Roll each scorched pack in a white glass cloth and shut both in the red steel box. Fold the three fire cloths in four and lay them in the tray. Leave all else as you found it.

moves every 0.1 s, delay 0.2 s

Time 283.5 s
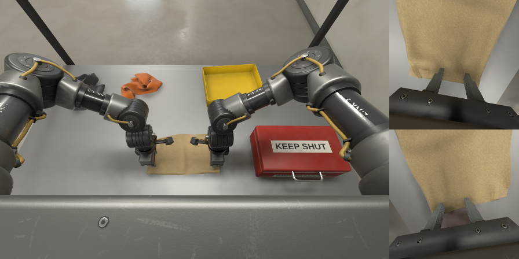C561 R520681311500600500500500600048e568577326 L456682311500600500500500400047e406577322 E500561

hold
hold
R500503500500500500497 L500503500500500500497
L500503500500500500508
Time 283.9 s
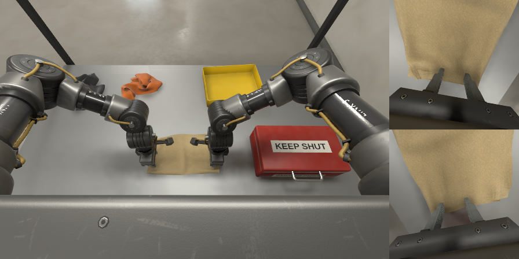C561 R520682311500600500500500600048e568577326 L456682312500600500500500400047e407577323 E500561

hold
hold
R500503500500500500497 L500503500500500500497
hold
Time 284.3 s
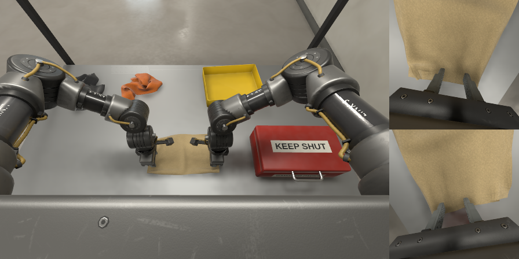C561 R520682311500600500500500600045e568577326 L456682312500600500500500400045e407577323 E500561

hold
hold
R500503500500500500497 L500503500500500500497
hold
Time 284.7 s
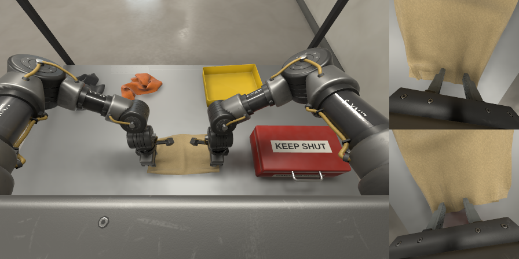C561 R520682311500600500500500600042e568577326 L456682311500600500500500400042e407577323 E500561

R500503500500500500497 L500503500500500500497
hold
R500503500500500500497 L500503500500500499497
hold
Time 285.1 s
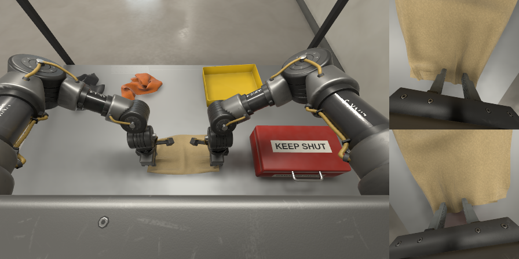C561 R520682311500600500500500600037e567577326 L456682311499600500500500400037e407578323 E500561

L499503500500500500497
hold
R500503500500500500497 L500503500500500500497
hold
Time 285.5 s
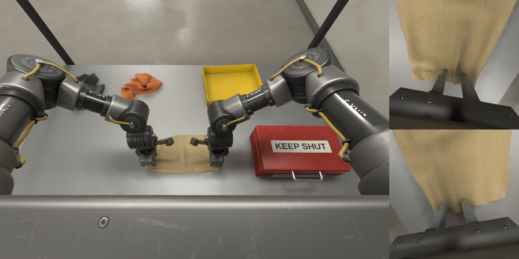C561 R520682311500600500500500600034e567577326 L456682311500600500500500400033e407578323 E500561

R500503500500500500497
hold
R500503500500500500497 L500503500500500500497
hold
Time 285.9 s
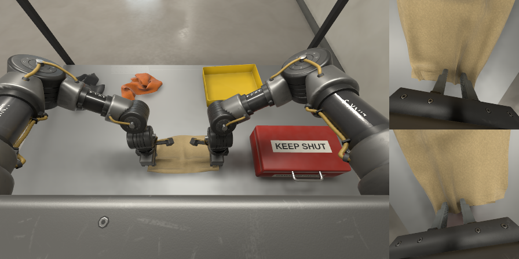C561 R520682311500600500500500600029e567577326 L456682311500600500500500400030e407578323 E500561

R500503500500500500497 L499503500500500500497
hold
R500503500500500500497 L499503500500500500496
hold
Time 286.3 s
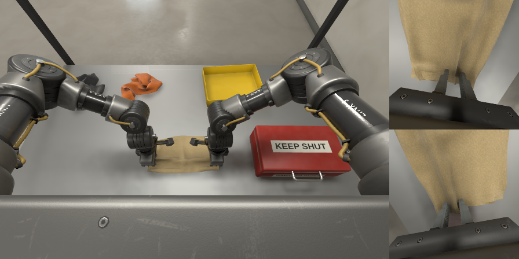C561 R520682311500600500500500600023e567577326 L456682311500600500499500400026e407578323 E500561

R500503500500500500497 L500503500500500500497
hold
R500503499500500500497 L499503500500500500496
hold
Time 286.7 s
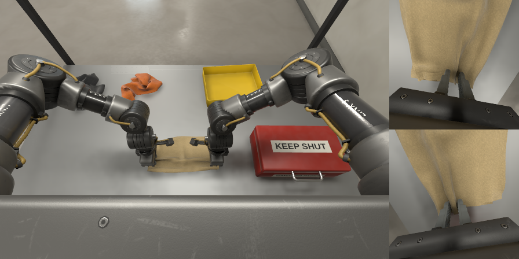C561 R520682311500600500500500600018e567577326 L456682311500600500499500400020e407578323 E500561

hold
R500503500499500500497 L500503500500499500497
hold
hold
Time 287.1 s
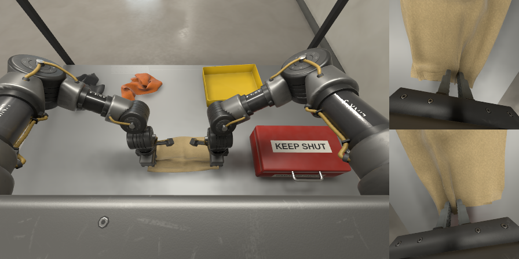C561 R520682311500600500500500600013e567577326 L456682311500600500500500400015e407578323 E500561

hold
R500503499500500500493 L499503500500500499493
R500503499500500500493 L499503500500500499493
R500503499500500500494
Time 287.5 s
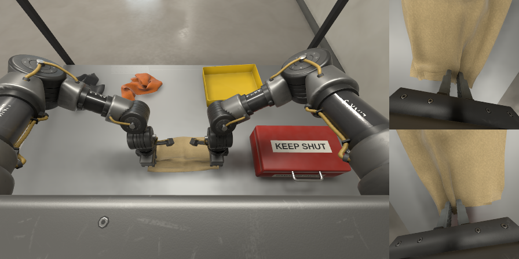C561 R520682311500600500500500600011e567577326 L456682311500600500500500400007e407578322 E500561

R500503499500500500495
R501503499500500500495
hold
hold
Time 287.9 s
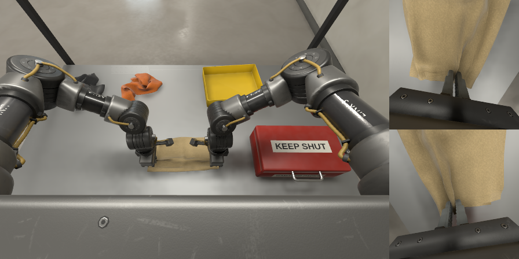C561 R520682310500600501500499600010e567577326 L456682311500600501500501400007e406578322 E500561

R500503500
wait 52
R500503500499500500507
hold
R500503500500500500510
R500503501
hold
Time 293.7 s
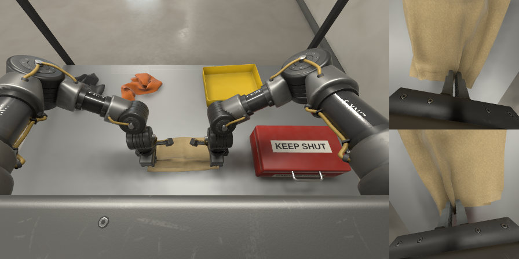C561 R520682311500600500500500600018e567577326 L456682311500600501500501400007e406578322 E500561

hold
R500502501500500500509
hold
R500502501
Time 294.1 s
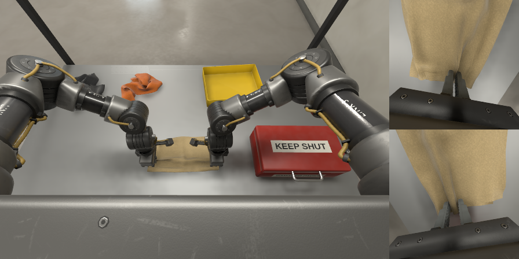C561 R520682311500600500500500600029e567577326 L456682311500600501500501400007e406578322 E500561

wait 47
R500502501500500500508
hold
R500502502
hold
R500502501500500500508
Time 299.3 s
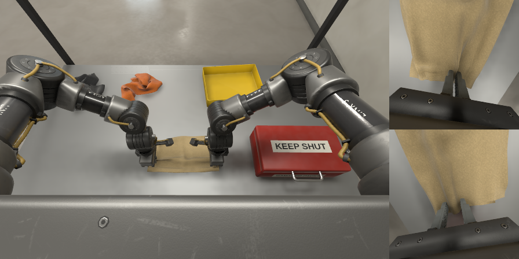C561 R520682311500600500500500600032e567577326 L456682311500600501500501400007e406578322 E500561

hold
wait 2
R500501501
R499498501
R497497500
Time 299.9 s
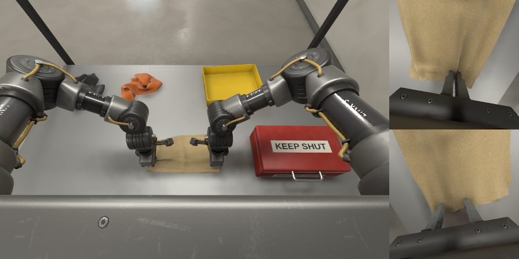C561 R520682311500600500500500600045e567577326 L456682311500600501500501400007e406578322 E500561

R494498500
R494500500
R496502501
R499504500
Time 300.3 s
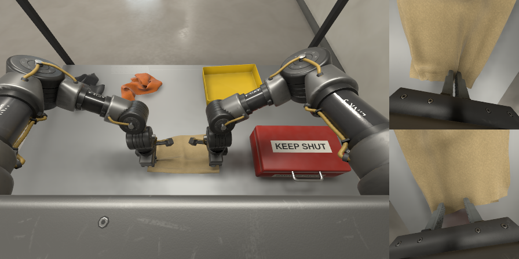C561 R518681311500600500500500600045e566577326 L456682311500600501500500400007e406578322 E500561

R500504500
hold
hold
R500502500500500500497
hold
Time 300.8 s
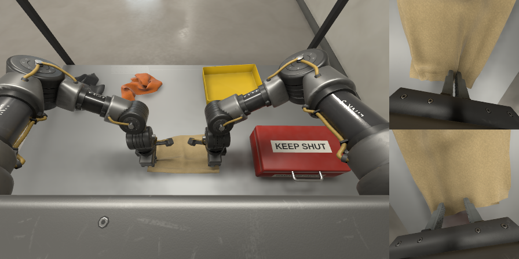C561 R518682311500600500500500600045e566577326 L456682311500600501500501400007e406578322 E500561

hold
hold
R500502500500500500496
hold
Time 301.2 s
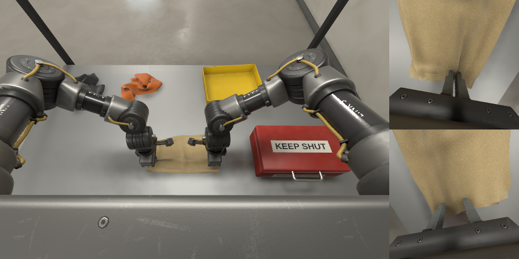C561 R518682311500600500500500600042e566577326 L456682311500600501500501400007e406578322 E500561

hold
hold
R500502500500500500497
hold
R500502499
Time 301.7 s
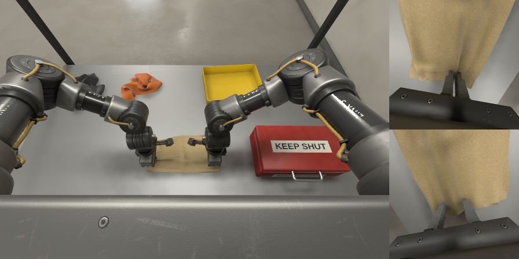C561 R518682311500600500500500600036e565577326 L456682311500600501500501400007e406578322 E500561

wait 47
R500502500499500500496
hold
hold
hold
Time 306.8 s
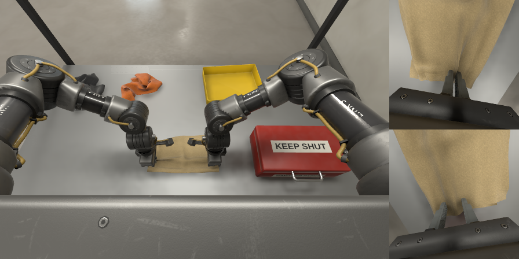C561 R518682311500600500500500600032e565578326 L456682311500600501500501400007e406578322 E500561

hold
hold
R500502500500500500496
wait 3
R500502499500500500496
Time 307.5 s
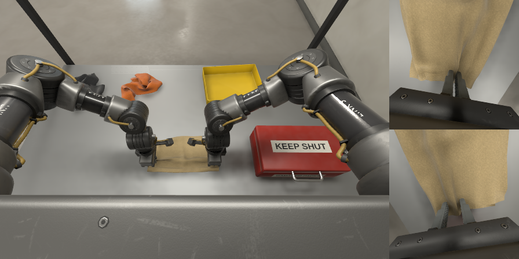C561 R518682311500600500500500600028e565578326 L456682311500600501500501400007e406578322 E500561

hold
hold
hold
R501502499500500500497
hold
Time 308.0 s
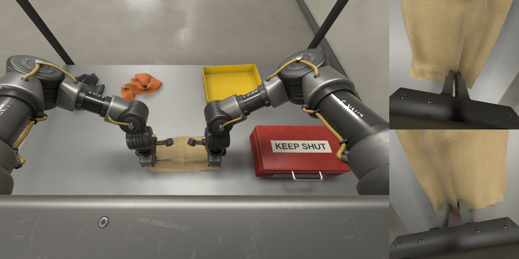C561 R518682311500600500500500600024e565578326 L456682311500600501500501400007e406578322 E500561

hold
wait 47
R500502500499500500496
hold
hold
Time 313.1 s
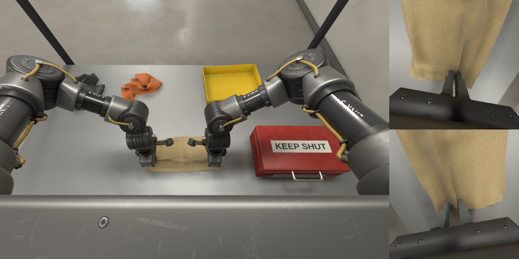C561 R518682311500600500499500600021e565578326 L456682311500600501500501400007e406578322 E500561

hold
R500502499500500500496
hold
hold
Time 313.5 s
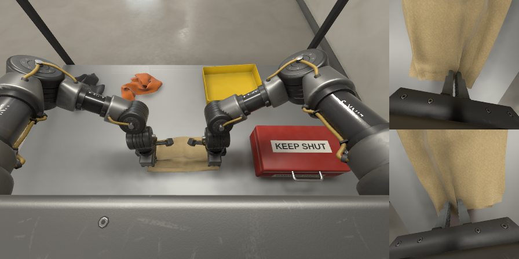C561 R518682311500600500500500600015e565578326 L456682311500600501500501400007e406578322 E500561

hold
R501502499500500500493
R501502499500500500493
R501503499500500500495
R501503500500501500495
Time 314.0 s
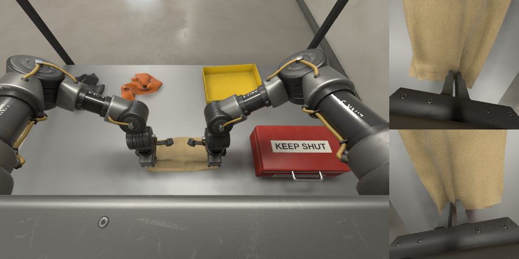C561 R518682310500600500499500600010e565578326 L456682311500600501500501400007e406578322 E500561

R501503500500501500495
hold
hold
hold
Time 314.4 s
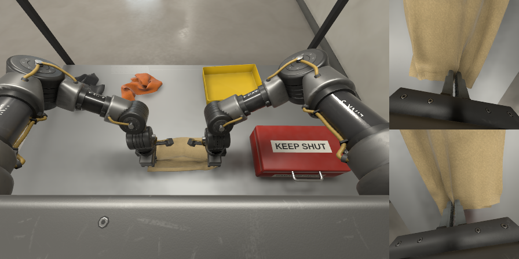C561 R518681310500600500500500600006e566578326 L456682311500600501500501400007e406578322 E500561

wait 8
R501504500499500500506 L500503500500500501497
hold
hold
R501503500500500500500
hold
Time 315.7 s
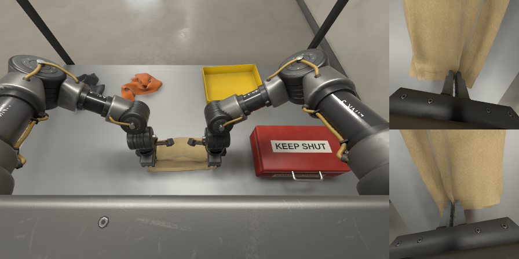C561 R518682310500600500500500600006e566578326 L456682311499600501500501400003e407578323 E500561

hold
R501504500500500500510 L499503500499500499506
R501503500500500500503
hold
hold
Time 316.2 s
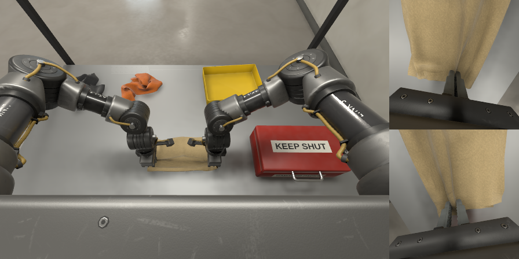C561 R518682310500600500500500600016e566578326 L456682311500600500500500400003e407578322 E500561

hold
R501502500
R501502500500500500504 L499503501500500500507
hold
L500502501
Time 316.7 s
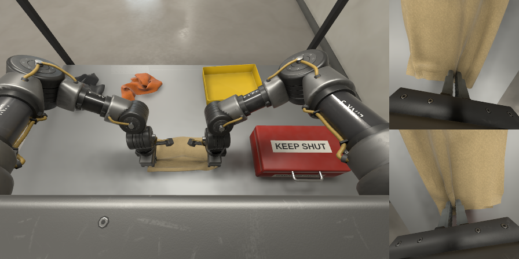C561 R518682310500600500500500600010e566578326 L456682311500600500500500400007e406578322 E500561

hold
R500502501500500500507 L500502501500500500507
hold
hold
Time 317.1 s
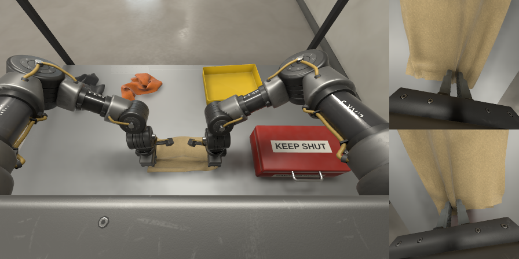C561 R518682310500600500500500600020e566578326 L456682311500600500500500400019e406578322 E500561

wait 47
R500501501500500500508 L499502501500500500508
hold
hold
hold
